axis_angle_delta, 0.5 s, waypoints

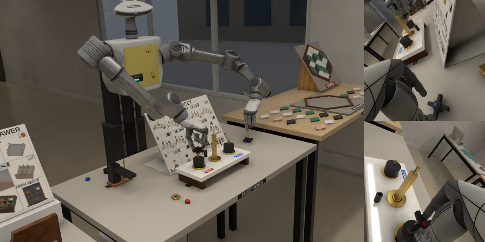R 664 -138 146, 0 0 -100, 67 74 0, 6, tips 16 34 134, 17 65 135, 7 49 68, -11 46 60. L 543 358 82, 0 0 -100, -37 93 0, 22, tips 14 -24 134, 16 -78 136, 7 -47 80, -11 -44 71. Base. Camera 1692 -1121 717, -72 63 -30, 67 74 -6

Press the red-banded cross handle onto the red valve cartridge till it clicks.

right position: 0.1 0.0 -0.7; gripper: 0.0; thumb: 0.5 3.8 -1.8; index: 0.8 -3.9 -2.2; middle: 0.0 -0.1 0.0; ring: 0.0 -0.1 0.0
left position: 0.0 0.0 0.0; gripper: 2.1; thumb: 0.1 0.0 0.0; index: 0.0 0.0 0.0; middle: 0.0 0.0 0.0; ring: 0.0 0.0 0.0
base: 0.0 0.0 0.0
